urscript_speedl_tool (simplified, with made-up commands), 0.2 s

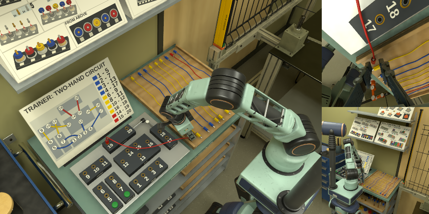R 145 1155 731, 36 92 17, -44 0 90, 23. Base. Camera 1208, 1 80 61, 100 -1 0

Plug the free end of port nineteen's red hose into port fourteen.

speedl(in_tool([0.019, -0.001, 0.045, 0.00, 0.00, 0.00]), a=5)
rq_move(212)
set_base([0.000, 0.000, 0.00])
